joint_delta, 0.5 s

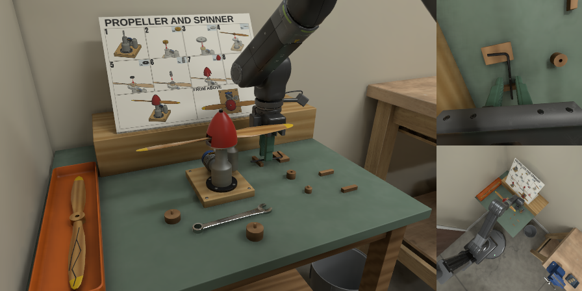R joints -10 62 68 0 50 -75, 666 35 28, 0 0 -100, -99 10 0, 21. Torso joints 494. Base. Camera 17 411 396, 85 -32 -42, -35 -94 -1

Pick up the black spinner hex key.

R498513502500485501500 B500500500
